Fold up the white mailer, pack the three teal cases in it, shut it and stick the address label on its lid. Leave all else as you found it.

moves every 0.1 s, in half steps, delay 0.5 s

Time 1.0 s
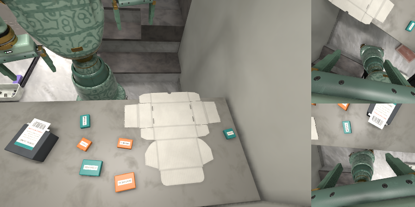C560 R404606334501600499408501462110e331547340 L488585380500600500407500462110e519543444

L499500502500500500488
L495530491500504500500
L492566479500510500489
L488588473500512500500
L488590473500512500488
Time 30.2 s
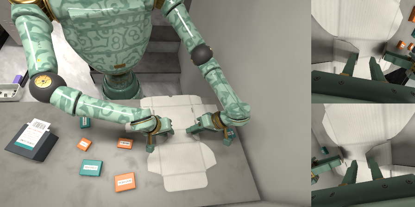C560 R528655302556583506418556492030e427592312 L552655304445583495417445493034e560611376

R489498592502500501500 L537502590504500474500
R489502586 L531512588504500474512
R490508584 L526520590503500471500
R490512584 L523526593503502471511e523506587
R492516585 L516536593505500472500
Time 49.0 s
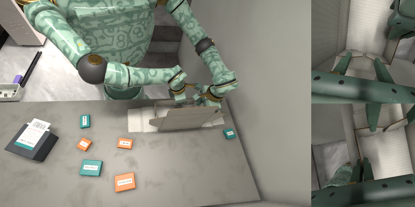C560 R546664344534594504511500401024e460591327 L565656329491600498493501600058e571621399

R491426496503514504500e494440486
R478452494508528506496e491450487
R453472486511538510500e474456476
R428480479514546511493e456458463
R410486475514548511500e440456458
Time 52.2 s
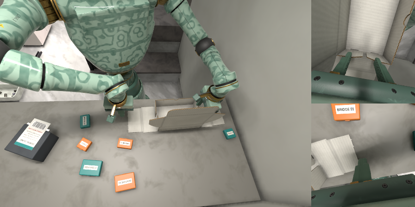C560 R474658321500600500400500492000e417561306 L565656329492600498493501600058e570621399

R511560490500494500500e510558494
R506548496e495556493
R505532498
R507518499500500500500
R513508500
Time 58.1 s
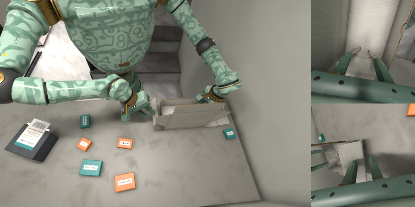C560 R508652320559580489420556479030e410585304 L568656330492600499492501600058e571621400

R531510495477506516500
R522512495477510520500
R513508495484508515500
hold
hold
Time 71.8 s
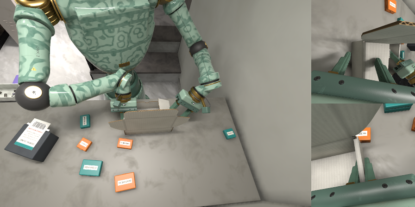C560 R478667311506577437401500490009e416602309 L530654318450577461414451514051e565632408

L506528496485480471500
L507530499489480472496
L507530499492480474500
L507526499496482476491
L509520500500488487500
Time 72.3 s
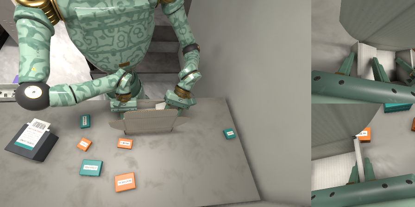C560 R478667311506577437401500490009e416602309 L527659316477578442403476507041e557640414

L511512501500496496489
L513506502
L515504501502500496490
L513500500502498496490
L509500500502498496491
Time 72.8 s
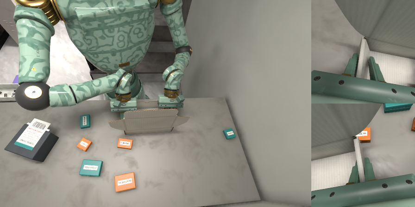C560 R478667311506577437401500490009e416602309 L528666316505575434400499492029e549646417

L503500499502500496493
L498498499501502498495
L496498498500502500495
hold
hold
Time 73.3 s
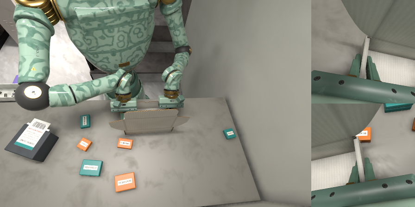C560 R478667311507578437401500490009e416602309 L530666316505575434400499490010e550645418

L497508501501500503509
L500516500
L500524500
L500528500
L499528502
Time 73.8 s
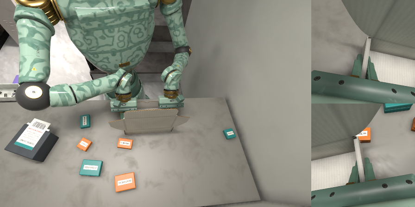C560 R478667311506577437401500490009e416602309 L530665316507575434400501490008e550645417

L500528500499502502504
L498526499
L496526498497502501490
hold
L494526499
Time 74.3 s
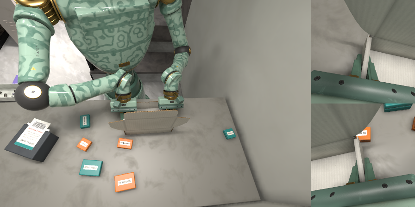C560 R478667311506578438401500490009e416602309 L530668316507576435400500490010e550645417

L494528499
hold
L494528499496500503500
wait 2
R499500497492500498513 L496512500498500504513
R498494499496500500515 L496494503501500503515
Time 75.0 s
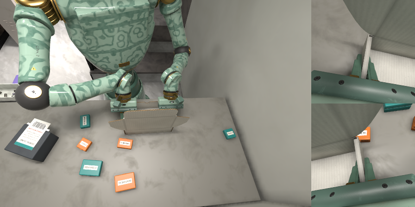C560 R478667311506578437400500490009e416602309 L530668316507576436400501490009e549645417

R498478504500500500500 L498470508507500503500
R500460509506500501500 L499448515512500503500
R500446518515500501500 L496438522521500503500
R500440524523500502500 L496436527528500502500
R497438525528502502500 L499438526531500504500
R494438526530502503500 L501444525531500504500e498472435
R488440525532500502500 L508450524532502502500e537452440
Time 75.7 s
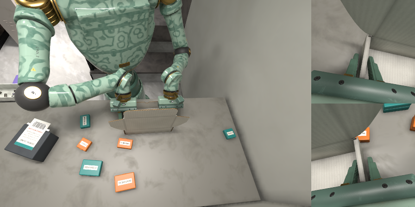C560 R478664312506579439400500491024e415600308 L530664317506579439400500491024e549645414

R478444523532500502511 L517454524530502501500e576426452
R467464518525502503500 L530460521524500500500e591418473
R458484513517502502523 L539466516517500502503e583424489
R444496506508502502500 L548472505513500502500e568434497
R430500498502502501517 L560474495510500503500e556438503
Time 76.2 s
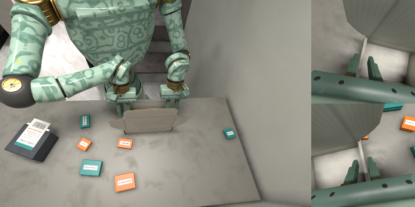C560 R477649318504591458400500491024e411588305 L530648324503592461400499491024e549638399

R419504492500504500500 L571476485508500502500e548442505
R417506489500504500517 L581480479506500501503e533456500
R417504487502504501500 L593484469504500500500e514474494
R425504486502504501515 L593488467504500500500e505478489
R439506488 L561494480e503484493
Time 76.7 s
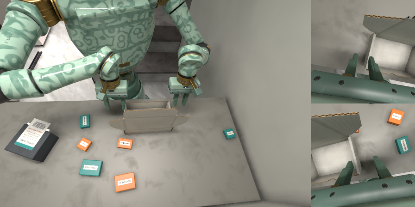C560 R465642321502596473400500492066e396584305 L540638327502597477400500491027e569619395

R454506489499502502500 L521498492
R469504485499504502500
R484504479500504500500
R493504468500504500500 L499500502
R498504459500504500500
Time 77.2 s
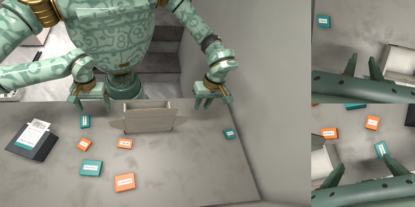C560 R444643318502597474400501495101e372585312 L562634320501598483400499490030e574611394

R503504448500504500500
R509504440498504499500
R515504432498504499500
R518504425
R525502416500504500500
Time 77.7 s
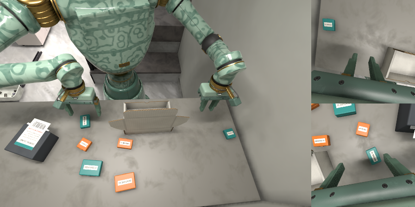C560 R439645311500597474400500498101e366586315 L563634320502598482400500490030e574611394

R530502410
R535502404498504499500
R536502406
R523502442
R510500480
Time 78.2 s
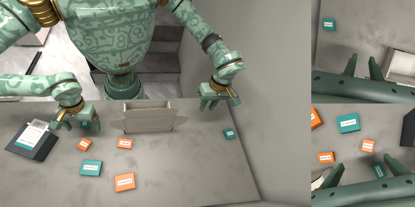C560 R442646293499597474400500501101e371587313 L563634320502598482400500490030e574611394

hold
hold
hold
hold
hold
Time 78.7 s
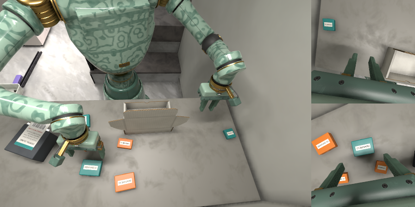C560 R449647273499597474400500504101e380588309 L563634320502598482400500491030e574611394

R498498504
hold
hold
hold
R495532478500502500497
R492564456500504500500
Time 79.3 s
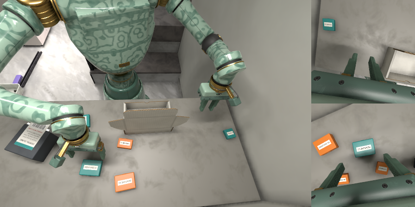C560 R449647273499596474400500504101e380588309 L563634320502598482400500491030e574611394

R491576458500504500500
R495570473498504499500
R496564489
R499556497
R500534500
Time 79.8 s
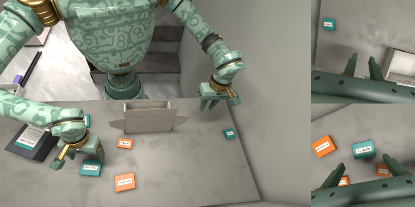C560 R448654269498597474400500505098e382592309 L563634320502598482400500491030e574611394

hold
hold
R499498502500500500497
hold
R500500500500500500497
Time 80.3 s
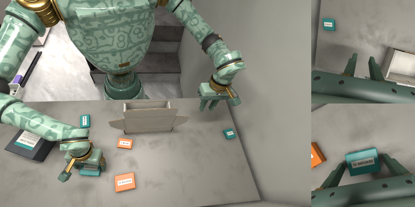C560 R447669265498596474400500507098e385599311 L563634320502598482400500491030e574611394

R500500500500500500497
R500500500500500500497
hold
hold
R499498502500500500497
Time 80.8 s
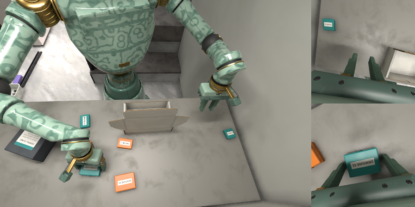C560 R447669265498596474400500507093e385599311 L563634320502598482400500490030e574611394

hold
R499500502500500500497
hold
R500500500500500500497
hold
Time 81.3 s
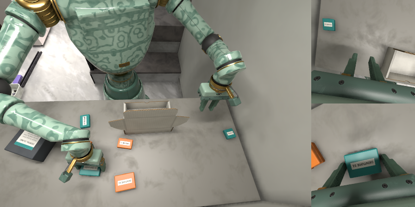C560 R447669265498596474400500507087e385599311 L563634320502598482400500491030e574611394

R502498501500500500497
hold
R499498502500500500497
hold
R499498502500500500497
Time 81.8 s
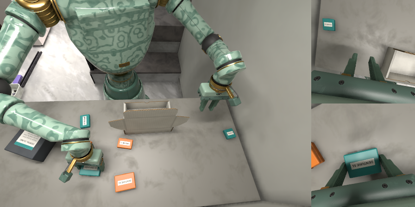C560 R447670265498596474400500507081e385599311 L563634320502598482400500491030e574611394

hold
R500500500
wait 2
R499474506
R498448513
R496438518500498500500
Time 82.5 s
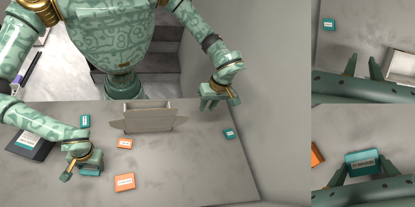C560 R448669265498597474400500507077e385599310 L563634320502598482400500491030e574611394

R495442524
R494444531500496500500
R493444537500496500500
R493452543500496500500
R493464548502496501500
R490480553502496501500
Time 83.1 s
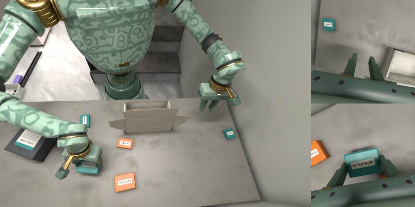C560 R447659268498596474400500506077e381594310 L563634320502598482400500491030e574611394

R489492559502496501500
R485496568500496500500
R483498576
R481498582502498501500
R481498582502496501500
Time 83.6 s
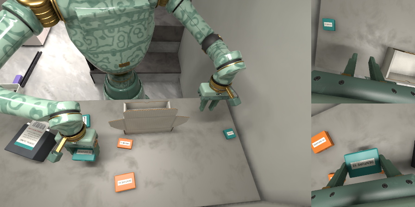C560 R446647279500596473400500503077e375589312 L563634320502598482400500491030e574611394

R482498580
R485500577502496501500
R492500567
R498500555500496500500
R507500537e513496491
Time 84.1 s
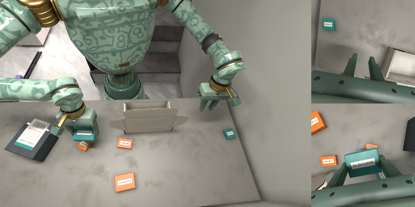C560 R441646298501596473400500499077e368588315 L563634320502598482400500491030e574611394

R515500525502498501500
R521500517502498501500
R527500513
R532498513
R536498513500498500500
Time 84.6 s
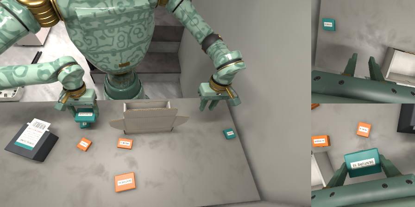C560 R439646315502596473400501496077e368588315 L563634320502598482400500491030e574611394

R539500512
R543500512
R548500512
R550500511500498500500
R554500508
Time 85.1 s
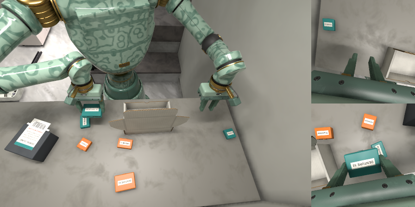C560 R446646319502596474400500495077e378588310 L563634320502598482400500490030e574611394

R559500506
R564500504
R568500502498498499500
R573500500
R577500497e571510505
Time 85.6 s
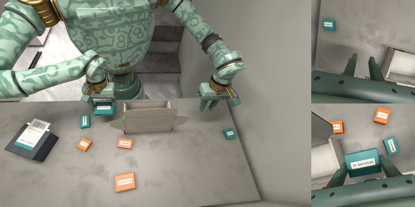C560 R459647322502597474400500493077e394588306 L563634320502598482400500490030e574611394

R581500492e569514509
R586502488501498498500
R593502482
R597502478
R600502472498498499500
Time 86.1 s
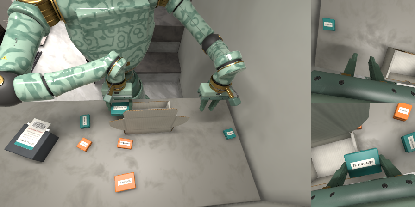C560 R477647322502596474400500492077e413588305 L563634320502598482400500490030e574611394

R596502471
R561500480
R521498492
hold
hold
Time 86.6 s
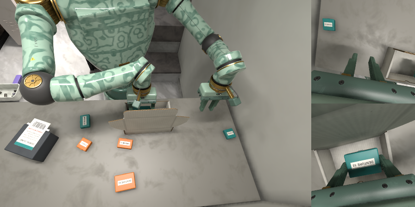C560 R502648318502597474400499492077e434591310 L563634320502598482400500490030e574611394

hold
hold
R501540498
R501578498
R500582500500498500500
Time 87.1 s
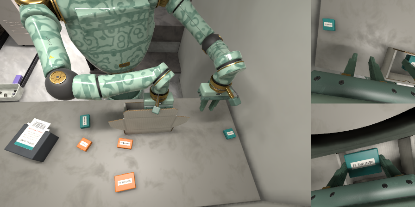C560 R512648314502597474400500491077e440592313 L563634320502598482400500491030e574611394

R500564500
R500548500
R500534500
R499518502
hold
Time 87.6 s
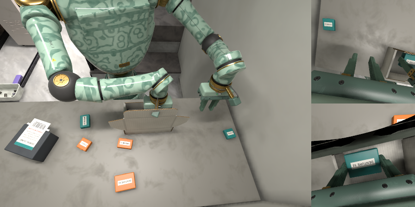C560 R513659314502597474400500491077e440599315 L563634320502598482400500490030e574611394

hold
R497502501500500500511 L513504495500478500505
R497498501 L528510489498458499509
R499478502 L531512486499448497500
R500454500500500500512 L531510486499448497504e494498490
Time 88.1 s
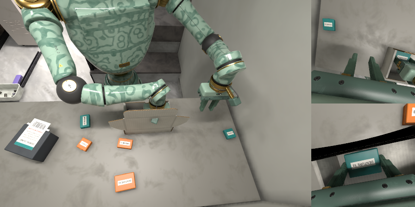C560 R513669314502596474400500490077e440604317 L563634320502598482400500491030e574611394

R500440500 L530510488498448499500
R498436504500500500516 L531512491498448499505
R500430509e501464489 L532510489497448496500
R498430513500500500497 L530510488497448496504
R495444515 L529510490497448496500
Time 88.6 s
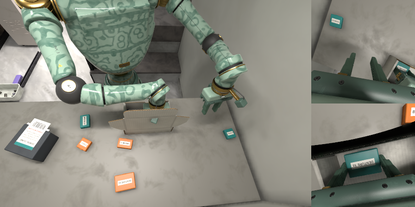C560 R513666314502597474400500490077e440601316 L569636317508598483408501461043e574610392

R492460516502502501493 L529512490499450497505
R486472515 L531512491498450499500
R481478513502500501493 L529510490496448498504
R475480510 L529510490497448496500
R469480509502500501494 L529510490499450497505
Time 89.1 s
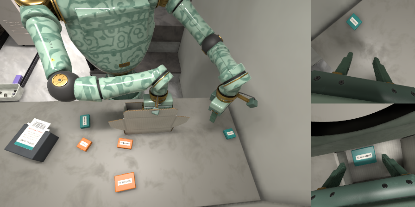C560 R512648316503596474400500490090e440592313 L577640314517598488437502422052e572608389

R463482509504500502500 L529512490499450497500
R459484507504500502493 L528512491497448496504
R451484505 L527510491497448496500
R445486504504500500493e454490485 L525508490496452498500
R439486502e445494485 L516504494498470499500
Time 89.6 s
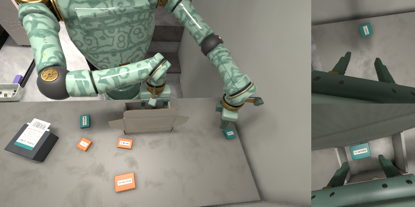C560 R508641319503597475400500490070e436586310 L585643311523597497480501402066e569605383

R436488500504500502494e443494486
R431488500e437492488
R425490499502500501493
R419492499504500502500
R413494496504502502493
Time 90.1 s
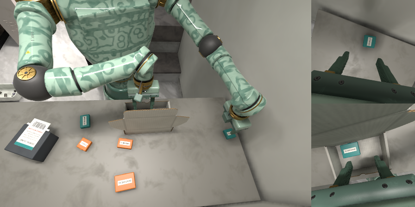C560 R495637321503597478400501490056e424583306 L593646309525597507526500403070e563599375

R409494496504502502500 L500500500
R404496496504500502494e397504511
R399496494e389508520
R401498494502500501500
R437498497
